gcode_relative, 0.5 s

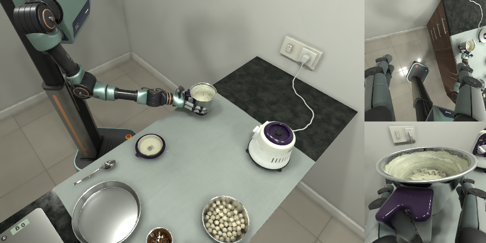R 669 -150 76, 94 24 -24, 25 -97 0, 126, tips 0 -75 145, 12 74 147, -12 74 147. L 299 330 535, 40 -6 -91, 40 -88 23, 126, tips 0 75 145, 12 -74 147, -12 -74 147. Camera 606 -1009 940, -2 64 -77, 100 5 2

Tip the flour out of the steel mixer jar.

T1 G91 G1 X5.3 Y1.0 Z-0.8
